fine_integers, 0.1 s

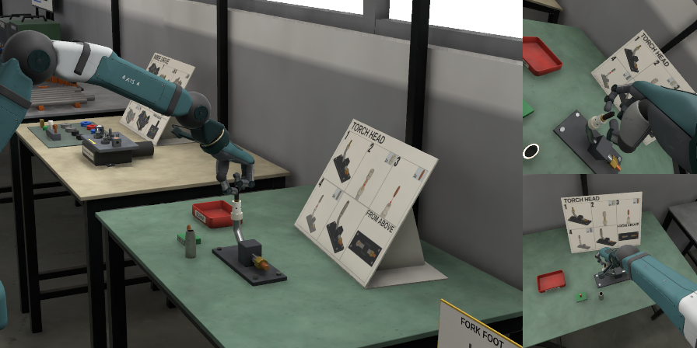R 688 -55 144, 0 0 -100, 99 -11 0, 0, tips 7 39 104, 28 59 107, 6 44 69. Camera -448 -1491 693, 62 74 -26, 77 -64 1
68828,-5485,14417,23407,20929,30,0,735,3870,10403,2837,5885,10719,644,4449,6933

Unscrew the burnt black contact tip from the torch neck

68854,-5465,14447,23403,20933,41,349,1765,3525,10403,1955,6348,10728,643,4452,6861
